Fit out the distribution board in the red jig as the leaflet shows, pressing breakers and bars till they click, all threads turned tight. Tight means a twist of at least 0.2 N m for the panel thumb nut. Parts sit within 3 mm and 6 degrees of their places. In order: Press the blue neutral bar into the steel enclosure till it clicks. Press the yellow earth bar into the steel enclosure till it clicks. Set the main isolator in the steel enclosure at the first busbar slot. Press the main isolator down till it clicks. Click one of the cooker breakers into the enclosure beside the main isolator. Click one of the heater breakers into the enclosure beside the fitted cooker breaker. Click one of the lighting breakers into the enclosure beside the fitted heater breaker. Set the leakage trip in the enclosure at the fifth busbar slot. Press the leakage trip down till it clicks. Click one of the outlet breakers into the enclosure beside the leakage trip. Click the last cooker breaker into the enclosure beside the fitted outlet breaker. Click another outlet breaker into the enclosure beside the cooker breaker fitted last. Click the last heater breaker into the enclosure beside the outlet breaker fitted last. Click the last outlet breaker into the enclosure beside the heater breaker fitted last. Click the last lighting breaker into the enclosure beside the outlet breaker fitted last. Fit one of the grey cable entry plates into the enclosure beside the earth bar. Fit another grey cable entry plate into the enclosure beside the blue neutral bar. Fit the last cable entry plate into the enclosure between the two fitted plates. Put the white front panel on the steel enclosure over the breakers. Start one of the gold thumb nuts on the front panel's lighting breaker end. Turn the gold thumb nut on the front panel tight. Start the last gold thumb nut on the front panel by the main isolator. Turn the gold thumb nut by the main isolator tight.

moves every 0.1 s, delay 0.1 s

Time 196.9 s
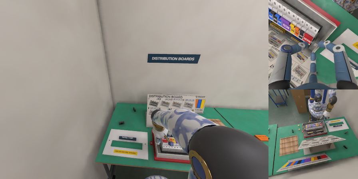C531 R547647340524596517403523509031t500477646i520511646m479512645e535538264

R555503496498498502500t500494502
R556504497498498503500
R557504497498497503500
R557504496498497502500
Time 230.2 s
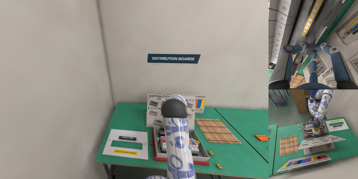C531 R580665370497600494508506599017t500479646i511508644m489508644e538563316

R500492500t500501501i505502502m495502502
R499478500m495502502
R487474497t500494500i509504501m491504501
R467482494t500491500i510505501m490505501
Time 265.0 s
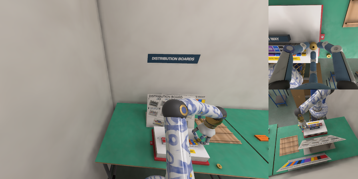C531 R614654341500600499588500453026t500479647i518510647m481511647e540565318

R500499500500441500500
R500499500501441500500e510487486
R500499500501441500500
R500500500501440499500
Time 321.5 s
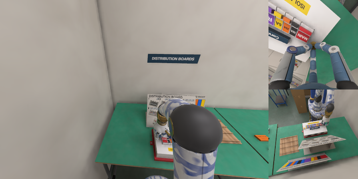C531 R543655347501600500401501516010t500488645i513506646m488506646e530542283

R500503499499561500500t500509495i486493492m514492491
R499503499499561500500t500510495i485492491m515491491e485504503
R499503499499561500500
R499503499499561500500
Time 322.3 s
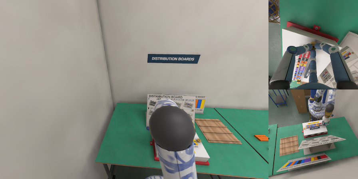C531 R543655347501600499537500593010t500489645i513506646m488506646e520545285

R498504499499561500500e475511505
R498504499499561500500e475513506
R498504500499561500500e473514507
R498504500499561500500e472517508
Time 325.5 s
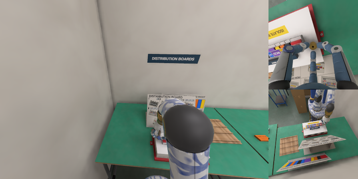C531 R543654346501600499429501571025t500479647i517511646m482510646e528542282

R499500500500441500500
R500500500500441500500
R501501500500441500500
R500502500500441499500t500503500i498499500m502499500
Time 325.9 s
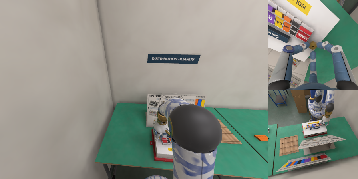C531 R543654346500600500401500490025t500479647i517511646m482510646e531542282

R500502500500440499500t500505500i497498500m504498500
R500502500500444500500t500505500i496497500
R501502500500465500500t500505500m504498500
R500501500501488500500t500505500i496498500m504498500
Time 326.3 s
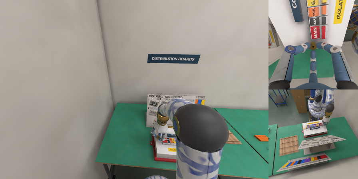C531 R543655346501600499444500417018t500483647i515509646m485509647e534542283

Rt500501500i500499500m501500500
R500500499500500500500t500505498i494496497m506496497
R500501500t500505497i493496496m507496496
R500501500500505500500t500507497i492496496m508495496
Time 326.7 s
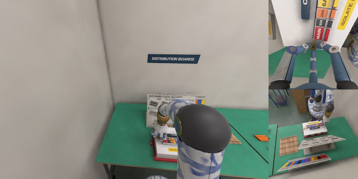C531 R543655346501600500454500411014t500485647i514508646m487508647e535542282

R500501500500526500500t500505498i492496497
R500501500500548501500t500505498i491495496m508495496e492502502
R500501500500558501500t500506497i490495495m510494495
R500502500499561500500t500507496i489494494m511494494
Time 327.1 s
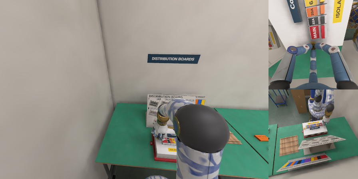C531 R543655346501600500425500433010t500489646i512507646m488507646e533542282

R500502500499560500500t500508496i488494493m512493493
R500502500500561500500
R500502500500561500500t500510495i486493492m514492492e488503502
R500502500499560501500i485492491m515492491
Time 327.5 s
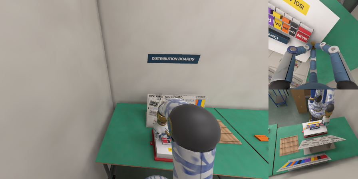C531 R543655347501600500401501517010t500488646i512506646m488507646e530542283

R500502500499561501500t500511495i484492491m515491491
R500502500499561500500
R499503499499561500500e484504504
R499503499499561500500
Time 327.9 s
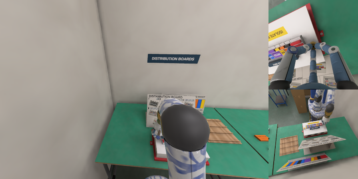C531 R543655347501600499451501587010t500489646i512506646m488507646e526543284

R499503499499560500500
R499503499500561500500e481507504
R499504499500561500500
R499504499499561500500
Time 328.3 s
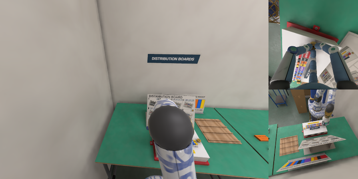C531 R543655347501600499538500593010t500489646i512507646m488507646e518545285

R499504500499561501500e474512507
R499504499499561500500e471515507
R498504499499560500500e471516507
R498504499499560500500e472518508
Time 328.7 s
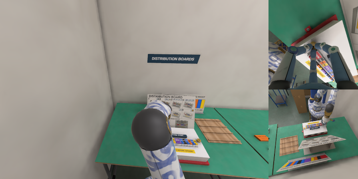C531 R543655347500600499596500528010t500489646i512507646m488507646e508549287

R498504500499561500500e471520509
R499504500499560500500e472522510
R499505500499561500500e473524510
R499505500499559500500e475525510
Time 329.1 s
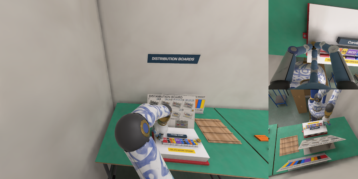C531 R543655347500600500582500443011t500489646i514504646m491511646e497557290

R500500500500476500500e510491497
hold
hold
hold
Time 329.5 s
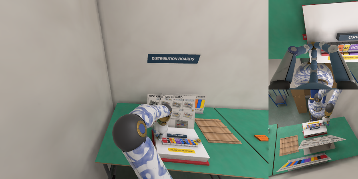C531 R543655347500600500581500441010t500488646i513503646m489508646e496557290

hold
R499501499500486500500t500509495i485495492m513490492
R498500499501473500500t500504497i491499496m507494495
R498499499501473500500t500494499i502504499m497500499
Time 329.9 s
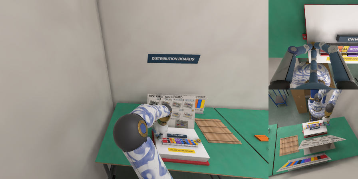C531 R543655347501600500586499449010t500489646i513504646m489508646e498557289

R498499499500478500500t500491500i505505500m494503500
R498499500500481500500t500490502i506504500m493504501
R500501500501482500500t500495502m495503502
R500502500501482500500t500497501m497502501
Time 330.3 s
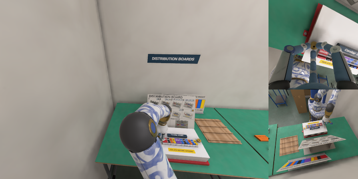C531 R543654346501600500598499482021t500481646i516509646m484509646e502553287

R500503500500484500500m499501500
R500506500500490500500
R501509500t500504500i498499501m504498500
R500507500t500506500i496498500m505497500
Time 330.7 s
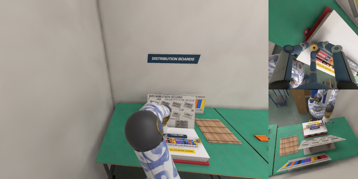C531 R543656346501600500600499504027t500478647i519511646m482511647e505551287

hold
Rt500506500i499500500m500502500
Rt500504499i495497498m506498498
Rt500510495i486492493m515493493
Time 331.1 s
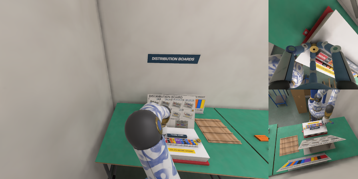C531 R543658346501600500600499504021t500484648i518510647m483508647e505552288

Rt500515491i478487487m523488487
Rt500517490i476487486m524487485
Ri477488486
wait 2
R500500500500509501500e493505503
R500500500500519501500
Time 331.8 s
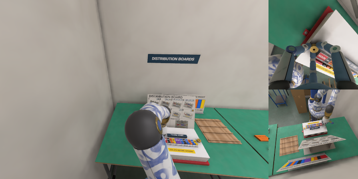C531 R543658346501600500600499502018t500485646i516508646m485508647e505552288

R500500500499522500500
R500500501499522500500i476492486m522486485
R500500501500522500500i474494486m521484485
R500500501500522500500i473496486m519482485
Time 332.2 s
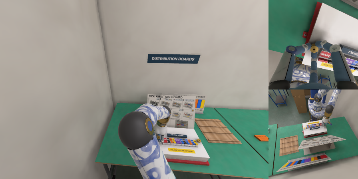C531 R543658346500600500595500470017t500486646i518505646m487511646e501555290

R500500501500522500500
R500500501500522500500t500515492i471499487m518479486
R501500500500517500500i471501486m518479485
R502500500500511500500
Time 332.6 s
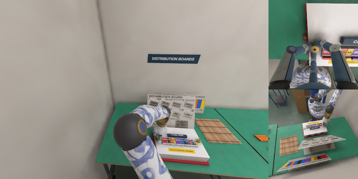C531 R542658347501600500582500442016t500487645i519503646m486508646e497558291

R502500500500508500500i470502486
R501500499500508500500
R501500499499508500500t501513493i469503486m521484485
R502500499499507500500
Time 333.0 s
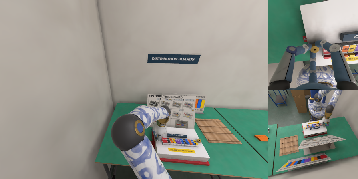C531 R542658347500600500574500433016t500487645i519503646m486507646e495559291

R500500500500499500500t501512493i468504485m521483484
hold
Rt501512494m520484486
hold
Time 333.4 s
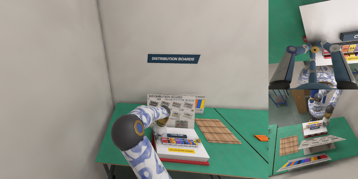C531 R542658347501600500574500433016t500488645i518505646m485506646e495559291

hold
Rt501509496i476499489m517489490
Rt500503498i492499497m506496497
Rt500499500i501500500m500501500
Rt500499500m499501500
Rt500498500i501502500m498501500
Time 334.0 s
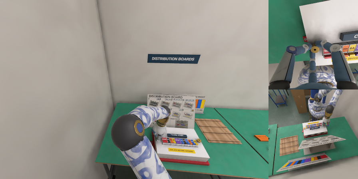C531 R542658347501600500574499433018t500487645i520504646m484506646e495559291

Rt500498500i501502500m498501500
hold
Ri500503500
R501498499
R501490499i500503500
R500481498t500498500i501502500m498501500
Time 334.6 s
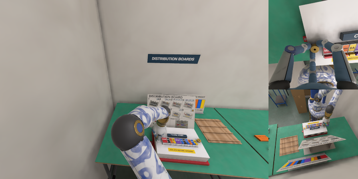C531 R542658347501600500574499433023t500484645i522507646m482508646e495559291

R499473491t500489500i505506500m494505500
R499468484t500484501i509508500m490508500
R498467478i506507500e499488469
R498471476m494505500e496492470
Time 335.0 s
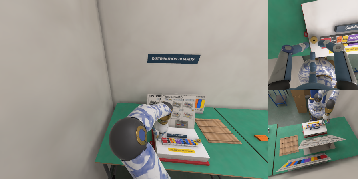C531 R542647343501600501574500433036t500475646i525512646m478511646e496554283

R499477480t500497500
R499484486
R500493493i500501500
R500498498
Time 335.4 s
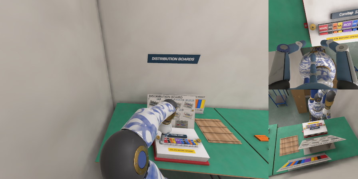C531 R541636335501600501574500433049t500467646i529516646m472516646e494552272

hold
hold
hold
hold
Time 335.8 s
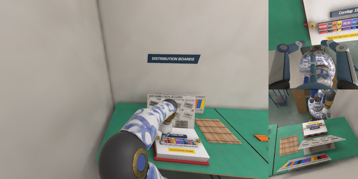C531 R541636334501600500574500432050t500467646i528516646m472516646e494552271

hold
hold
hold
hold
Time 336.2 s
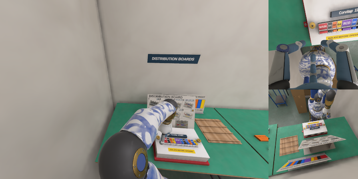C531 R541636334501600500574500432050t500467646i528516646m472516646e494552271

hold
hold
hold
hold
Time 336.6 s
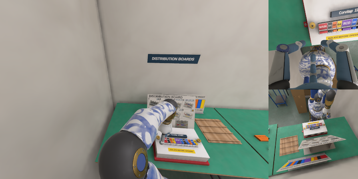C531 R541636334501600500574500432050t500467646i528516646m472516646e494552271

done
